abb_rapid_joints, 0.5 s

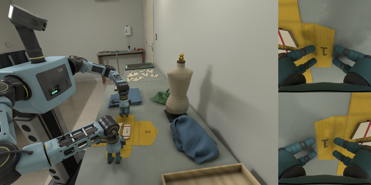R joints 58 45 -75 97 75 -78 -48, 464 -153 6, -3 17 -98, -13 98 18, 39, tips 19 -28 112, 19 28 112, -19 28 112, -19 -28 112. L joints 50 50 -71 110 67 -78 -26, 422 150 6, 2 -18 -98, -14 97 -18, 40, tips 19 28 112, 19 -28 112, -19 -28 112, -19 28 112. Torso joints 642. Base. Camera 676 -552 564, -18 87 -45, 98 17 -6
T_ROB_R: MoveAbsJ [58.3,44.6,-75.2,97.2,74.6,-77.9,-48.1], vmax, fine, tool0;
T_ROB_R: g_MoveTo 39.4;
T_ROB_R: Set_thumb [18.6,-28.1,112.4];
T_ROB_R: Set_index [18.6,27.5,112.4];
T_ROB_R: Set_middle [-18.6,27.7,112.3];
T_ROB_R: Set_ring [-18.6,-27.7,112.0];
T_ROB_L: MoveAbsJ [50.4,49.9,-70.7,110.3,67.3,-77.9,-25.7], vmax, fine, tool0;
T_ROB_L: g_MoveTo 39.5;
T_ROB_L: Set_thumb [18.6,27.6,112.0];
T_ROB_L: Set_index [18.6,-28.1,112.3];
T_ROB_L: Set_middle [-18.6,-27.7,112.0];
T_ROB_L: Set_ring [-18.6,27.6,111.9];
Set_torso [641.8];
Set_base [0.0,0.0,0.0];

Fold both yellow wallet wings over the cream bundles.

T_ROB_R: MoveAbsJ [57.8,43.0,-75.8,97.0,73.0,-77.4,-46.6], vmax, fine, tool0;
T_ROB_R: g_MoveTo 39.7;
T_ROB_R: Set_thumb [18.6,-28.3,112.4];
T_ROB_R: Set_index [18.6,27.8,112.5];
T_ROB_R: Set_middle [-18.6,28.0,112.5];
T_ROB_R: Set_ring [-18.6,-28.4,112.1];
T_ROB_L: MoveAbsJ [50.3,47.7,-71.3,109.1,66.0,-77.8,-24.8], vmax, fine, tool0;
T_ROB_L: Set_thumb [18.6,27.1,111.9];
T_ROB_L: Set_index [18.6,-28.4,112.2];
T_ROB_L: Set_middle [-18.6,-28.0,111.9];
T_ROB_L: Set_ring [-18.6,27.8,111.8];
Set_base [0.0,0.1,0.0];
